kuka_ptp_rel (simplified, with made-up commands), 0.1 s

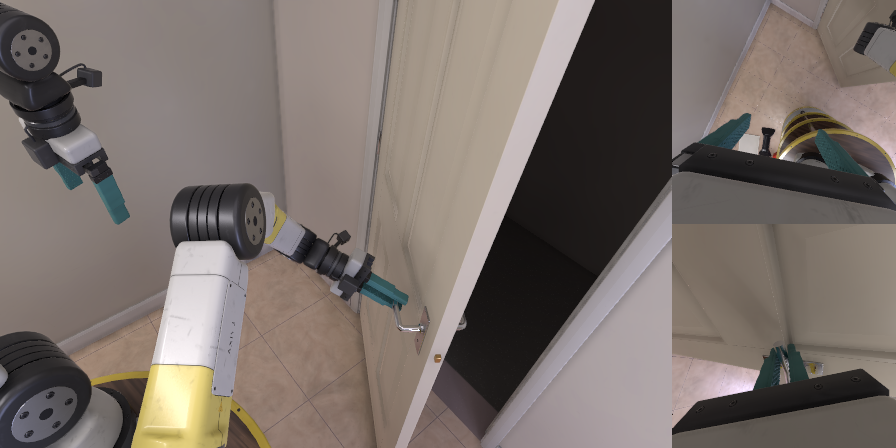R joints -42 66 -20 87 -61 72 42, 664 -88 896, 31 -88 -36, 30 -27 92, 15. L joints 3 -26 -10 120 -18 79 -6, 307 312 1200, 6 9 -99, 8 -99 -8, 110. Camera 139 -309 1664, 57 44 -70, 63 -77 3

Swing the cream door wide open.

R: PTP_REL {A1 -0.96, A2 0.92, A3 1.16, A4 -2.13, A5 2.98, A6 3.45, A7 0.16}
R: GRIP(0.0)
